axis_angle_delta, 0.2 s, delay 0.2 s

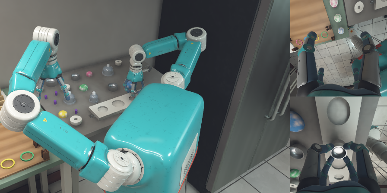R 285 -416 61, 0 0 -100, -27 96 0, 36, tips 0 -24 123, 25 0 123, 0 26 123, -25 0 123. L 412 75 301, 0 0 -100, 0 -100 0, 126, tips 0 73 123, 73 0 123, 0 -73 123, -73 0 123. Base. Camera -249 913 1023, 27 -78 -57, -91 -39 10

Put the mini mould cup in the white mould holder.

right position: 0.0 0.0 -2.7; rotation: -0.48 -0.87 0.07 0.1; gripper: 2.1; thumb: 0.0 1.1 -0.5; index: -1.6 0.0 -0.7; middle: 0.0 -1.7 -0.7; ring: 1.7 0.0 -0.7
left position: 0.0 0.0 0.0
base: 0.0 0.0 0.0
